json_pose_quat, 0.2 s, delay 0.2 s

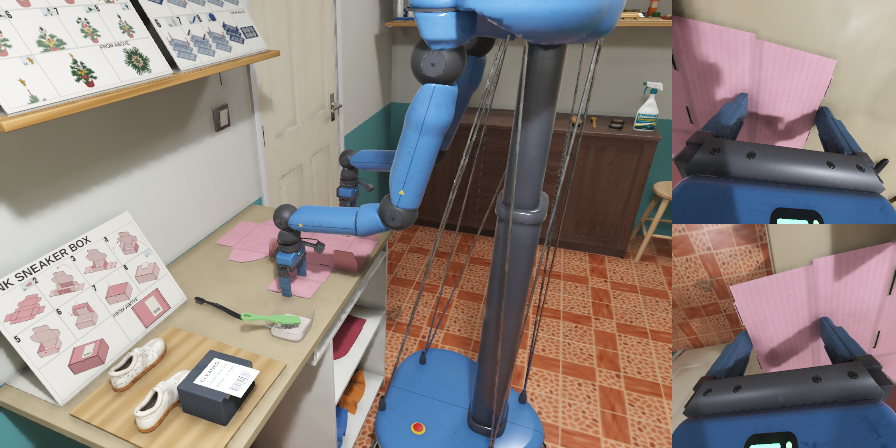R 490 -246 12, -1 9 -100, -5 99 10, 94. L 467 225 15, 0 -6 -100, -5 100 -6, 94. Base. Camera -152 1226 807, 38 -80 -46, -91 -41 -3
{"right": {"position": [0.490, -0.246, 0.012], "rotation": [0.005, 0.025, -0.999, -0.047], "gripper": 0.094}, "left": {"position": [0.467, 0.225, 0.015], "rotation": [0.000, -0.027, 0.999, -0.028], "gripper": 0.094}, "base": [0.000, 0.000, 0.000]}

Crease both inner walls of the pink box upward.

{"right": {"position": [0.490, -0.237, 0.012], "rotation": [0.005, 0.025, -0.998, -0.053]}, "left": {"position": [0.467, 0.216, 0.014], "rotation": [0.000, -0.027, 0.999, -0.037]}}
